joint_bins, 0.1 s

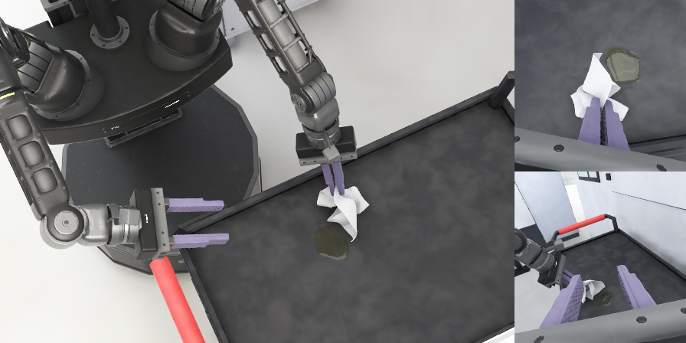R joints -37 25 -40 90 69 67 77, 592 18 1165, 26 89 -38, 96 -27 0, 49. L joints 125 -23 110 117 11 28 135, 543 279 931, 40 2 -92, -38 -91 -19, 4. Torso joints 517. Camera 1101 -72 2539, -38 13 -92, 42 91 -5

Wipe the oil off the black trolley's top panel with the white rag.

128 128 128 128 128 128 128 114 131 111 124 125 167 131 99 13 128
